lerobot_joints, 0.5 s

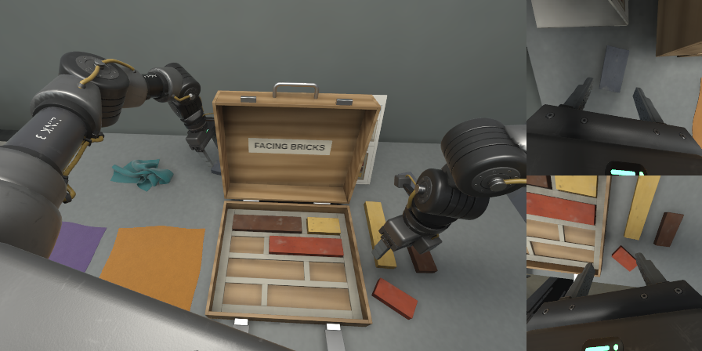R joints 98 28 -111 125 -72 -4 149, 415 -189 182, 0 0 -100, 60 -80 0, 74. L joints 85 30 -122 50 -51 33 28, 635 357 82, -1 -29 -96, -100 2 0, 72. Torso joints 860. Base. Head 17 52. Camera 122 22 709, 59 18 -78, 30 -96 0
{"right_j1.pos": 98.1, "right_j2.pos": 27.6, "right_j3.pos": -111.3, "right_j4.pos": 125.2, "right_j5.pos": -71.5, "right_j6.pos": -3.9, "right_j7.pos": 148.8, "right_grip.pos": 67, "left_j1.pos": 84.9, "left_j2.pos": 30.3, "left_j3.pos": -122.5, "left_j4.pos": 49.8, "left_j5.pos": -50.8, "left_j6.pos": 33.3, "left_j7.pos": 28.4, "left_grip.pos": 65, "t1.pos": 859.7, "forward.pos": 0.0, "left.pos": 0.0, "turn_left.pos": 0.0, "pan.pos": 17.2, "tilt.pos": 51.5}

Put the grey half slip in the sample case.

{"right_j1.pos": 98.1, "right_j2.pos": 27.6, "right_j3.pos": -111.3, "right_j4.pos": 125.2, "right_j5.pos": -71.5, "right_j6.pos": -3.9, "right_j7.pos": 148.8, "right_grip.pos": 67, "left_j1.pos": 83.4, "left_j2.pos": 29.2, "left_j3.pos": -122.5, "left_j4.pos": 47.9, "left_j5.pos": -49.9, "left_j6.pos": 33.6, "left_j7.pos": 28.3, "left_grip.pos": 65, "t1.pos": 859.7, "forward.pos": 0.0, "left.pos": 0.0, "turn_left.pos": 0.0, "pan.pos": 17.1, "tilt.pos": 51.5}
